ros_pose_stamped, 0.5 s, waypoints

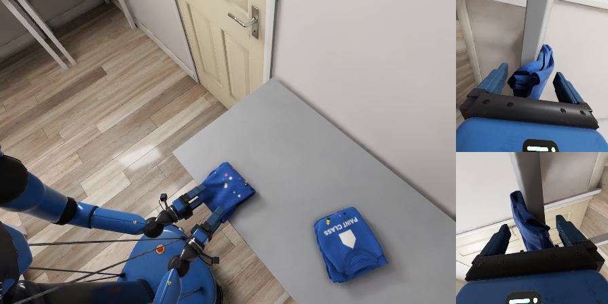R 440 -52 4, 95 25 -17, -18 0 -98, 94. L 443 63 1, 99 1 -17, 17 0 99, 94. Base. Camera 407 -294 985, 20 39 -90, 78 -62 -9
right_pose: {position: {x: 0.4396, y: -0.0518, z: 0.0038}, orientation: {x: -0.594, y: 0.483, z: -0.380, w: 0.518}}
right_gripper: {position: 0.0940}
left_pose: {position: {x: 0.4430, y: 0.0628, z: 0.0005}, orientation: {x: 0.539, y: 0.543, z: 0.456, w: 0.454}}
left_gripper: {position: 0.0940}
base: {forward: 0.0000, left: 0.0000, turn_left: 0.000}

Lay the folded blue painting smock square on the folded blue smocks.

right_pose: {position: {x: 0.4389, y: -0.0520, z: 0.0101}, orientation: {x: -0.595, y: 0.481, z: -0.384, w: 0.518}}
right_gripper: {position: 0.0910}
left_pose: {position: {x: 0.4416, y: 0.0626, z: 0.0070}, orientation: {x: 0.539, y: 0.543, z: 0.456, w: 0.454}}
left_gripper: {position: 0.0910}
base: {forward: -0.0002, left: 0.0000, turn_left: 0.000}
